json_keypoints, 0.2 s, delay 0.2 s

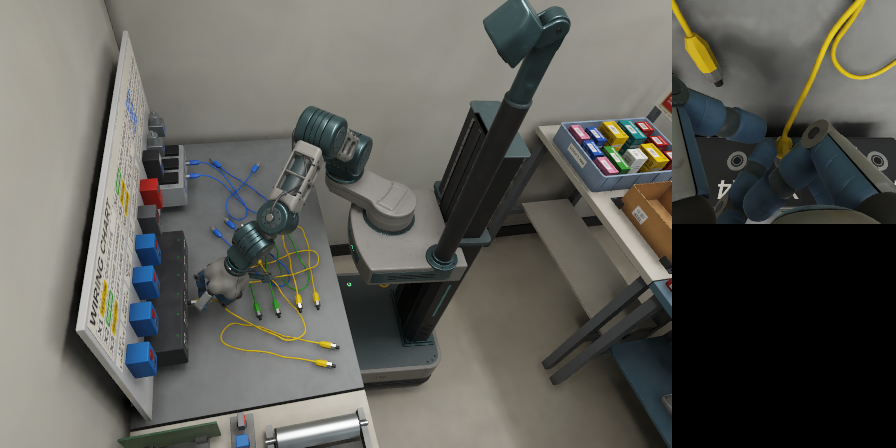R 568 240 880, 46 4 -89, 56 76 33, 33, tips 0 -31 128, -24 0 98, 0 21 154, -21 0 154. Base. Camera 414 835 1916, -15 -62 -77, -99 12 10
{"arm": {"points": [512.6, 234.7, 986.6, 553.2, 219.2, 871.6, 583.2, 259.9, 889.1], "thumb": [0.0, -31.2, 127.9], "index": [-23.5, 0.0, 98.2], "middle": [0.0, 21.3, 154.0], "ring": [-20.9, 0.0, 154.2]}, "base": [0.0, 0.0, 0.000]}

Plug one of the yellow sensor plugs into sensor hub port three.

{"arm": {"points": [518.0, 234.8, 986.5, 562.7, 224.9, 873.9, 584.5, 254.5, 886.7], "thumb": [0.0, -31.3, 128.0], "index": [-23.4, 0.0, 98.4], "middle": [0.0, 10.5, 148.7], "ring": [-10.4, 0.0, 149.0]}, "base": [0.1, 0.0, 0.001]}
